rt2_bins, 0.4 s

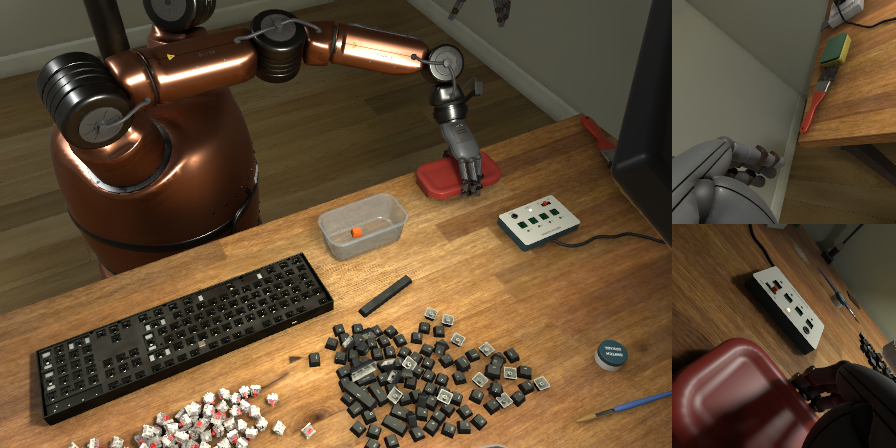R 617 68 16, 0 1 -100, 60 -80 -1, 81, tips 13 -21 97, 18 90 103, 3 84 105, -10 84 102. L 594 337 203, 0 0 -100, -100 0 0, 81, tips 13 10 103, 18 -89 104, 3 -89 105, -11 -90 102. Camera 580 -796 770, -16 66 -73, 97 24 0

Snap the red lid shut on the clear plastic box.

0 128 128 161 126 128 128 11 128 128 128 128 128 128 128 126 128 128 126 129 128 128 128 128 128 128 0 128 128 128 128 128 128 128 128 128 128 128 128
